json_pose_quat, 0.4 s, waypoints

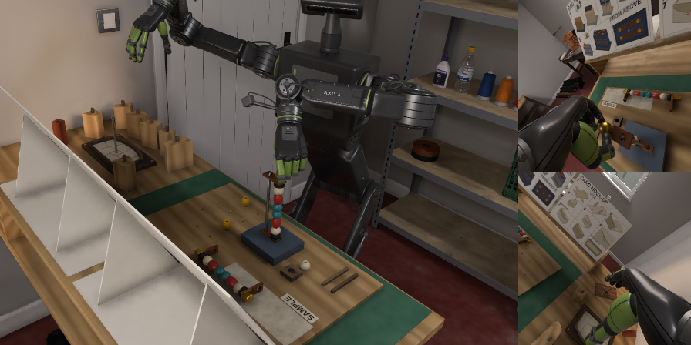R 418 -365 401, 0 0 -100, 100 0 0, 96, tips 15 -12 123, 21 106 124, 4 106 125, -13 107 122, -28 104 102. L 500 166 220, 1 1 -100, -79 -62 -1, 9, tips 18 -29 106, 18 -62 108, 7 -43 71, -10 -40 63, -21 -39 57. Base. Camera 1345 712 817, -70 -51 -50, -61 79 5
{"right": {"position": [0.418, -0.365, 0.401], "rotation": [0.001, -0.707, -0.707, 0.001], "gripper": 0.096, "thumb": [0.015, -0.012, 0.123], "index": [0.021, 0.106, 0.124], "middle": [0.004, 0.106, 0.125], "ring": [-0.013, 0.107, 0.122], "little": [-0.028, 0.104, 0.102]}, "left": {"position": [0.500, 0.166, 0.220], "rotation": [0.006, -0.899, 0.437, -0.001], "gripper": 0.009, "thumb": [0.018, -0.029, 0.106], "index": [0.018, -0.062, 0.108], "middle": [0.007, -0.043, 0.071], "ring": [-0.010, -0.040, 0.063], "little": [-0.021, -0.039, 0.057]}, "base": [0.000, 0.000, 0.000]}

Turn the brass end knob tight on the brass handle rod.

{"right": {"position": [0.417, -0.365, 0.402]}, "left": {"position": [0.501, 0.166, 0.219], "rotation": [0.007, -0.863, 0.505, 0.000], "gripper": 0.000, "thumb": [0.018, -0.038, 0.103], "index": [0.020, -0.052, 0.104], "middle": [0.007, -0.043, 0.067], "ring": [-0.010, -0.040, 0.059], "little": [-0.020, -0.040, 0.054]}}
